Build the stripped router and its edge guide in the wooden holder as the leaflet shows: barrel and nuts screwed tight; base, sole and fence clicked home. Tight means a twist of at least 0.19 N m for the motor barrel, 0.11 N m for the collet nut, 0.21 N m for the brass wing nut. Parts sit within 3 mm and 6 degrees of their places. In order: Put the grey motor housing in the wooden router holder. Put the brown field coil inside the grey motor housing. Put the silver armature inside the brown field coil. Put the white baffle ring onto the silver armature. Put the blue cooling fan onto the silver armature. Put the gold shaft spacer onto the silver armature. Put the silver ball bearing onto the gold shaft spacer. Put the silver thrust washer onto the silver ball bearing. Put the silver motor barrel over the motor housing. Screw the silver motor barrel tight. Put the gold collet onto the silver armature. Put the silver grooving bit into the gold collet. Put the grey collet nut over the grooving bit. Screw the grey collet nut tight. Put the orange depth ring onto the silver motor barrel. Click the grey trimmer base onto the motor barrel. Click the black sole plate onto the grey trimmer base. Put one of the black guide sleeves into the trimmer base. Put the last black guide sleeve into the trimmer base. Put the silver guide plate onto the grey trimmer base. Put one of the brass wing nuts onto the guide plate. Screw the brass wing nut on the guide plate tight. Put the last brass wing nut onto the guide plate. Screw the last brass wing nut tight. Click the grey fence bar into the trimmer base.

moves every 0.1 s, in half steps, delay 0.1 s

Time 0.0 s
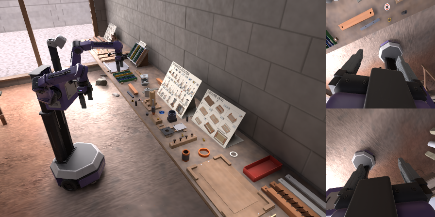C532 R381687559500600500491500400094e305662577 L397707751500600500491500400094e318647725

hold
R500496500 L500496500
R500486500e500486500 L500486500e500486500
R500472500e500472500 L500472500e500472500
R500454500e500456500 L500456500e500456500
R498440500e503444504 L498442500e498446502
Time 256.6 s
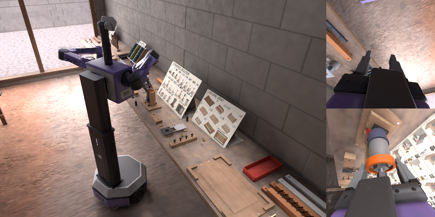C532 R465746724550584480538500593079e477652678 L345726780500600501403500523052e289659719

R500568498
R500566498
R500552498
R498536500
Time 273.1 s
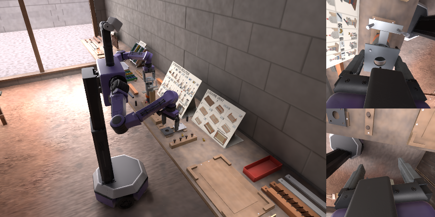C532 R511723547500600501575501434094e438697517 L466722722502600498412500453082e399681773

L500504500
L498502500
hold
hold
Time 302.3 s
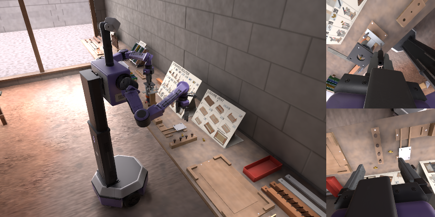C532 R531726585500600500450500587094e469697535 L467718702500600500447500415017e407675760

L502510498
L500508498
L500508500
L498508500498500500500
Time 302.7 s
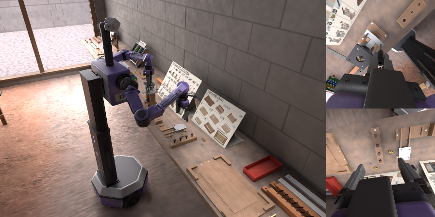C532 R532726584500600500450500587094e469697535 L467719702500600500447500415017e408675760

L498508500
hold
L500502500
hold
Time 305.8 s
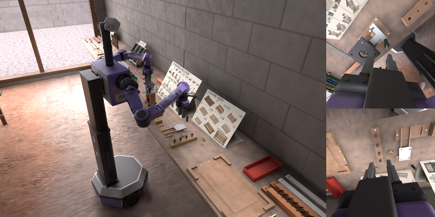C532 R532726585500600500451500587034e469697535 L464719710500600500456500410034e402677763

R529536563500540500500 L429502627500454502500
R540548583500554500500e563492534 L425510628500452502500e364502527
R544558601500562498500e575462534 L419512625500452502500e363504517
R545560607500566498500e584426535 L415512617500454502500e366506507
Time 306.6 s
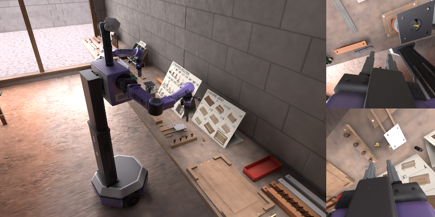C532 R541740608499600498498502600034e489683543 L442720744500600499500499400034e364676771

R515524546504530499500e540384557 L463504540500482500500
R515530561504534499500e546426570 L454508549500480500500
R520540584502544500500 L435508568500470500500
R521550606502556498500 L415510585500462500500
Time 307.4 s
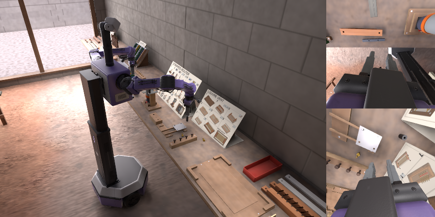C532 R548751630500600498544502590034e506656570 L423723764501600500530500405034e339675764

R502560627504564499500 L378510580500452502500
R499558609504554499500 L375510576500452502500
R497554581502538500500 L377512570500454502500e426488432
R497544549502524500500 L385510561500458502500e437488438
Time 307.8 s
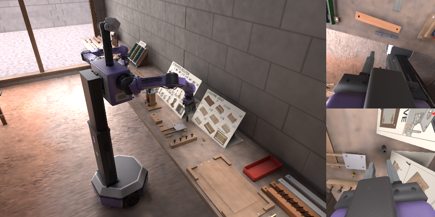C532 R549762651500600499574501567034e513660589 L401724779500600500556500417034e323674754

R497528525 L404508548502464502500
L430504534502474500500
L458502520
hold
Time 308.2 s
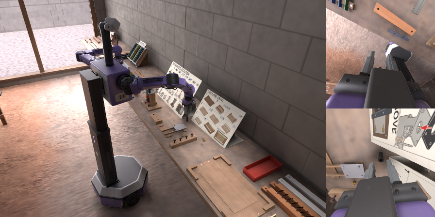C532 R549766655500600500579501561034e514664595 L387726786500600500571500429034e314672745

hold
hold
hold
hold
R500516500
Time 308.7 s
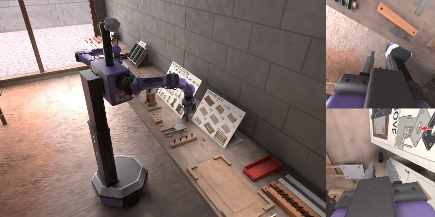C532 R548766656500600500579500562034e514664595 L385726787500600500572500430034e313672744

R500532500
R498554502
R500564502
R500564500
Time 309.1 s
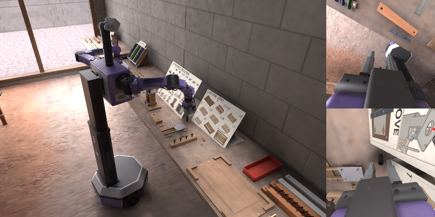C532 R548770656500600500579501562034e514667597 L385726787500600500572500430034e313672744

R500554500
R498536500
hold
hold
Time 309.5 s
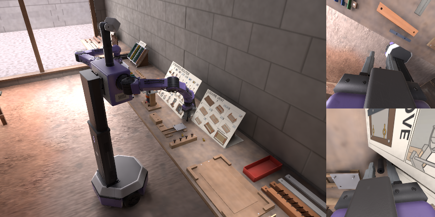C532 R548780656499600500579501561034e515672600 L385726787500600500572500430034e313672744

hold
hold
R500500498500500500466
hold
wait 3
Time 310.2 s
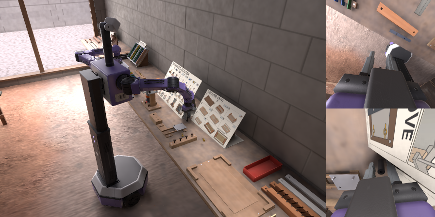C532 R548780656500600500579500562022e515673600 L385726787500600500572500430034e313672744

hold
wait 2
R500478500
R498452502
R493422507
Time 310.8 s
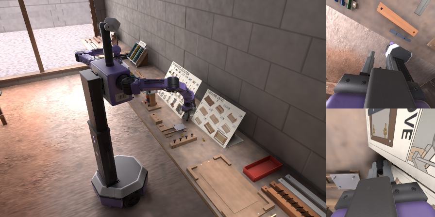C532 R548779656500600500579500562017e515672600 L385726787500600500572500430034e313672744

R482404515
R464396529
R444396544
R424406561
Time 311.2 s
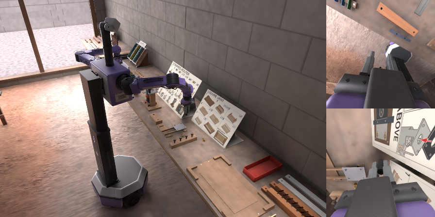C532 R546766658500600500579500561017e514664596 L385726787500600500572500430034e313672744

R407414574
R400420579e485446538
R397422583e482446545
R395424583
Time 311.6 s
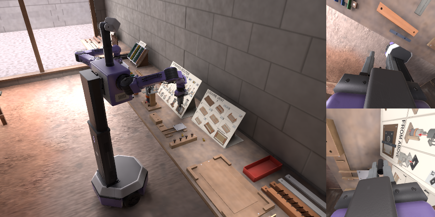C532 R531751670500600500579500561017e512655599 L385726787500600500572500430034e313672744

R395424583
R394426581
R396424581
R394426581
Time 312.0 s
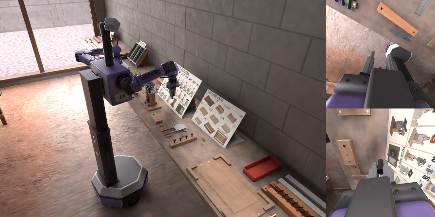C532 R515739683500600500579500561017e509647607 L385726787500600500572500430034e313672744

R395424583
R395424583
R395424583
R396426581
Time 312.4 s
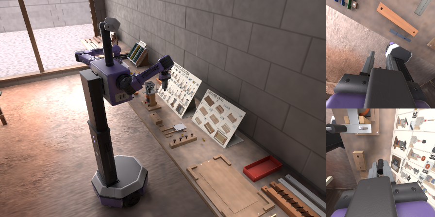C532 R498727696500600499579500561017e504642617 L385726787500600500572500430034e313672744

R404434576
R423458559
R447486542
R471502522
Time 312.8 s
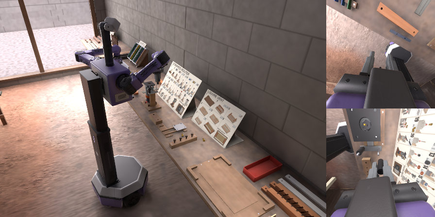C532 R484717708500600499579500562017e497638628 L385726787500600500572500430034e313672744

R487506510
hold
hold
hold
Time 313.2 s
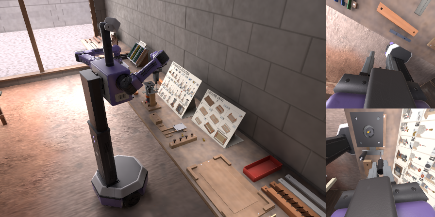C532 R482718710500600500579501561017e496638631 L385726787500600500572500430034e313672744

R500504500
R500508500
R500510500
R500510500
R500508500
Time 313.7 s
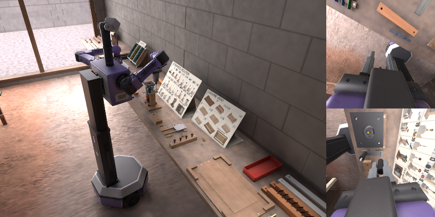C532 R481719710500600500579501562017e496639631 L385726787500600500572500430034e313672744

R500508500
R500508498
R500508498
hold
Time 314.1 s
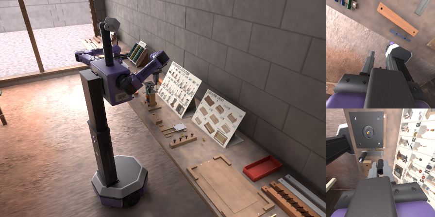C532 R481720710500600500579501562017e496639631 L385726787500600500572500430034e313672744

hold
hold
R500500500
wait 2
R500516500
R502534500
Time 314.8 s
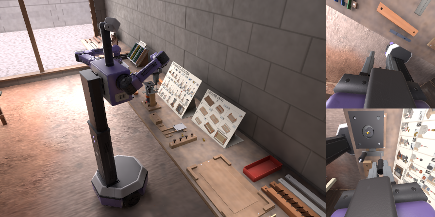C532 R481721710500600500579501562017e496640632 L385726787500600500572500430034e313672744

R502552500
R500562500
R500566498
R500564498e503524518
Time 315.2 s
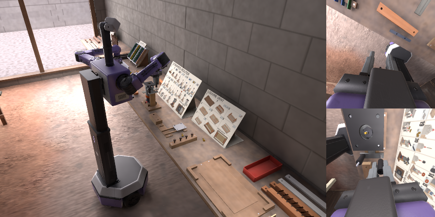C532 R482727710500600499579501562017e497643633 L385726787500600500572500430034e313672744

R500552498
R500536500
hold
R500508500
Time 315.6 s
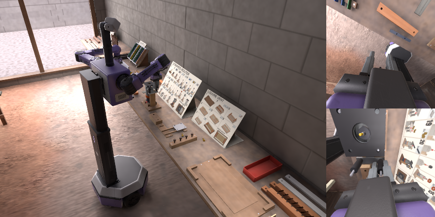C532 R482736710499600500579501562017e497646635 L385726787500600500572500430034e313672744

hold
hold
R500502500500500500540
R500502500500500500540
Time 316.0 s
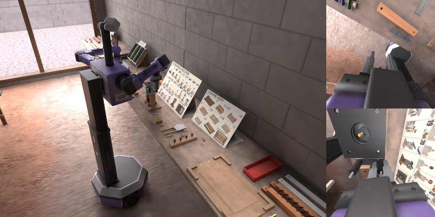C532 R481737710500600500579500562017e497646636 L385726787500600500572500430034e313672744

R500502500500500500540
hold
hold
hold
hold
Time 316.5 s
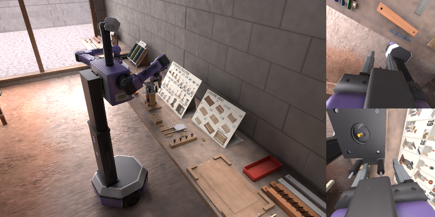C532 R481737710500600500579500562066e497647636 L385726787500600500572500430034e313672744

hold
R502476498
R503456494500498500500
R516438471500488500500
R533442445500474500500
R551474416500460500500
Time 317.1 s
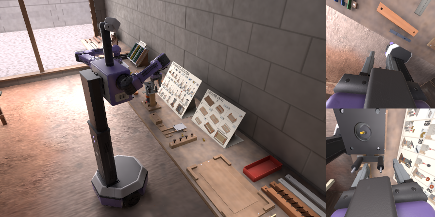C532 R482732709500600500578500563066e498644633 L385726787500600500572500430034e313672744

R562512396500450500500
R569544385498444500500
R570558381498444500500
R570562381498442500500
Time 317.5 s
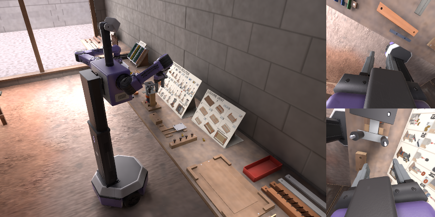C532 R491731695500600500561500580066e503642619 L385726787500600500572500430034e313672744

R570564379498442500500
R570564379500442500500
R570564379500444500500
R570564379500444500500
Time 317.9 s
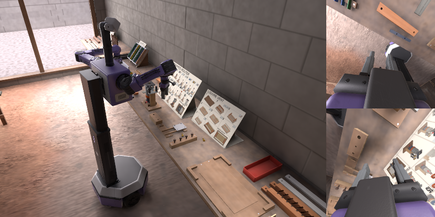C532 R501740678500600500536500593066e508645603 L385726787500600500572500430034e313672744

R570564379498442500500
R568564379498442500500
R570564379498442500500e494526416
R570564381500442500500e489524419
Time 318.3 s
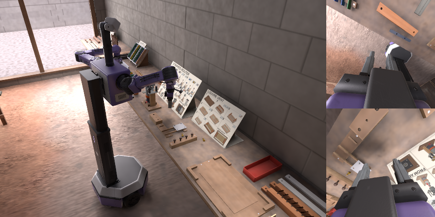C532 R513751657499600500502500600066e509650587 L385726787500600500572500430034e313672744

R570562381500444498500e487530423
R568562383500444498500e486532427
R563560390500448498500
R551556414498460500500
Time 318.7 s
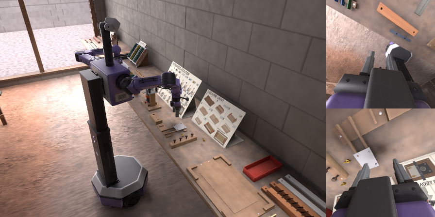C532 R524761638500600500471500596066e507655574 L385726787500600500572500430034e313672744

R534550443498472500500
R518536469
hold
hold
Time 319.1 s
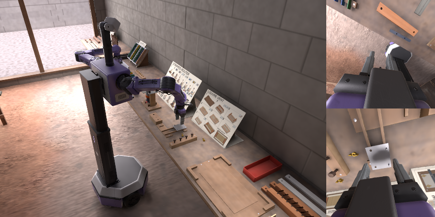C532 R531769627499600500454500589066e507659569 L385726787500600500572500430034e313672744

hold
hold
hold
R500500500500500500524
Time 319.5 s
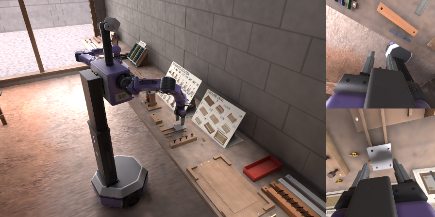C532 R531770626500600500453500588066e507659569 L385726787500600500572500430034e313672744

hold
hold
hold
hold
hold
